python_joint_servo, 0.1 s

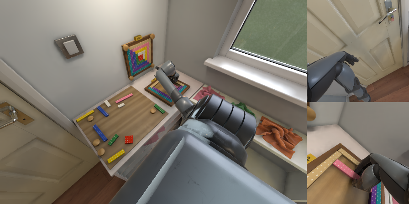R joints 7 32 22 75 -5 -80 68, 432 -679 30, 1 4 -100, 0 -100 -4, 17, tips 16 29 123, 25 63 124, 6 63 124, -13 42 57. L joints 1 45 24 118 49 -90 5, 495 472 236, 0 0 -100, -100 0 0, 96, tips 17 13 122, 29 -106 123, 6 -107 125, -18 -107 121. Torso joints 690. Base. Head -50 51. Camera 99 -59 640, 40 -49 -78, -77 -64 0
right.servo_j([0.115, 0.556, 0.381, 1.313, -0.086, -1.394, 1.181])
right.gripper.move(0.017)
right.move_thumb(0.016, 0.029, 0.123)
right.move_index(0.025, 0.063, 0.124)
right.move_middle(0.006, 0.063, 0.124)
right.move_ring(-0.013, 0.042, 0.057)
left.servo_j([0.013, 0.788, 0.411, 2.067, 0.862, -1.566, 0.093])
left.gripper.move(0.096)
left.move_thumb(0.017, 0.013, 0.122)
left.move_index(0.029, -0.106, 0.123)
left.move_middle(0.006, -0.107, 0.125)
left.move_ring(-0.018, -0.107, 0.121)
torso.move(0.690)
base.move(0.000, 0.000, 0.000)
head.move(-0.878, 0.888)

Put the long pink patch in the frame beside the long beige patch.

right.servo_j([0.115, 0.553, 0.379, 1.303, -0.089, -1.383, 1.185])
right.gripper.move(0.002)
right.move_thumb(0.016, 0.037, 0.121)
right.move_index(0.025, 0.060, 0.124)
right.move_middle(0.006, 0.060, 0.124)
right.move_ring(-0.013, 0.043, 0.056)
head.move(-0.876, 0.888)
